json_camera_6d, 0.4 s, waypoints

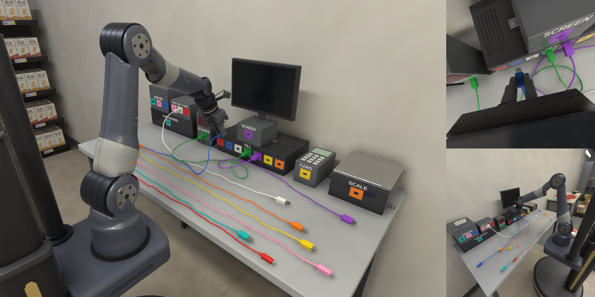R -8 -65 1113, 33 66 68, 70 31 -64, 17. Base. Camera 551, 0 -90 -44
{"arm": {"position": [-0.008, -0.065, 1.113], "rotation": [0.632, -0.685, 0.361, 0.702, 0.310, -0.641], "gripper": 0.017}, "base": [0.000, 0.000, 0.000]}

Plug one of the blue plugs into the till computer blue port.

{"arm": {"position": [-0.004, -0.071, 1.125], "rotation": [0.600, -0.703, 0.381, 0.736, 0.300, -0.606], "gripper": 0.000}, "base": [0.000, 0.000, 0.000]}
